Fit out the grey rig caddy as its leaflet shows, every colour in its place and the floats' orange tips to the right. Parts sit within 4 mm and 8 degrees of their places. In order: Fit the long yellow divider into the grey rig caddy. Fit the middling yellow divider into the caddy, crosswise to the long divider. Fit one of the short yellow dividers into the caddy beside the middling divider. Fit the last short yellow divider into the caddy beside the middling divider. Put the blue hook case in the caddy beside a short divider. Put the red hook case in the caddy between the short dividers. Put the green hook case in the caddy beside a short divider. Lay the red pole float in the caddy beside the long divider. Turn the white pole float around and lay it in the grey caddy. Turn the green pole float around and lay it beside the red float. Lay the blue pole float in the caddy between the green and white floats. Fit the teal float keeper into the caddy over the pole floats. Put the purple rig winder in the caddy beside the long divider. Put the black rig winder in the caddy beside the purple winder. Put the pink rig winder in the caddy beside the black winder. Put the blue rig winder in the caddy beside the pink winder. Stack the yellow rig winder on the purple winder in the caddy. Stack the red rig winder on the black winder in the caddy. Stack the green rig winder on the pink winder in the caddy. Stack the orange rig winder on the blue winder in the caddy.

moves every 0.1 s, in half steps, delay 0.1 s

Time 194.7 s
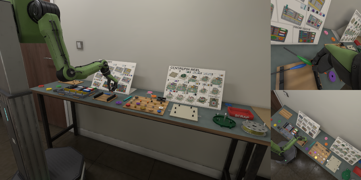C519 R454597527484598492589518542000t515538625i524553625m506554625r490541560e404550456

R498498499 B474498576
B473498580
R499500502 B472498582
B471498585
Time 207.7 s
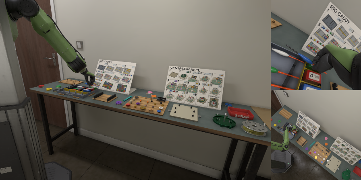C519 R399597560502600504549496587000t515540625i523556625m507555626r490541560e415537468

B485499559
B489499546
R500502500 B492500531
R502502499 B497500514
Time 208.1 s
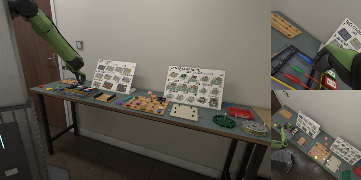C519 R379597564502600504534496594000t515540625i523556625m507555626r490541560e409537475

R504502499
R502500499
hold
hold
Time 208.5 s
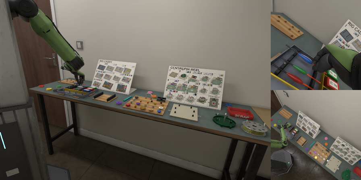C519 R378598564502600504533496594000t515540625i523556625m507555626r490541560e408537476

R508516502498500499500
R513532506496498499500
R512536508496498499500
R510528507
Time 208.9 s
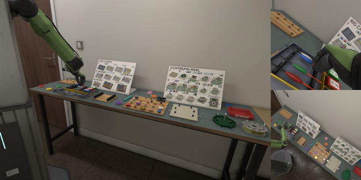C519 R379602564503600503533497594000t515540625i523556625m507555626r490541560e407538477

R507520504498500499500
R504516501498500499500
R500514500498500499500
R500514500t500506498i500497500m499496498
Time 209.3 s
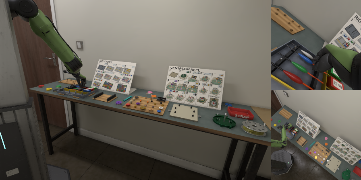C519 R381606565503600501532498595000t515540625i523556625m507555626r490541560e405539477

R500514500498500499500
R500512500
R500508500500500500500
hold
